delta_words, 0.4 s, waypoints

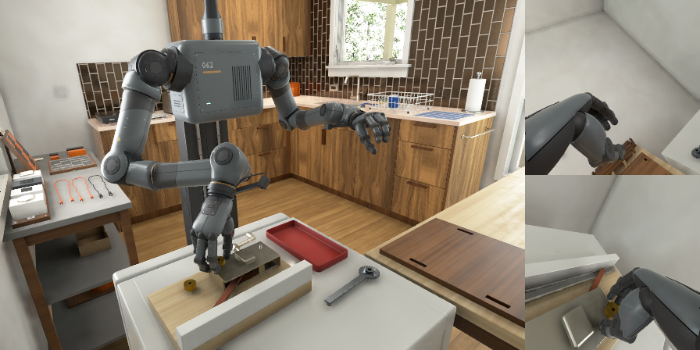R -110 403 592, 2 100 -1, -43 0 -90, 36, tips 17 20 123, 26 73 125, 6 73 124, -13 40 67. L 312 229 873, 15 65 -75, -14 76 63, 36, tips 17 -21 124, 26 -73 125, 6 -73 124, -13 -40 67. Camera 482, -1 33 94, 100 4 0

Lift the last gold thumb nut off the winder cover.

R left 1 tipaway 0 close 2t500502500i500498500m500498500r500500499 L left 2 up 1 tipaway 0 close 1t500499500i500500500m500499500r500500500
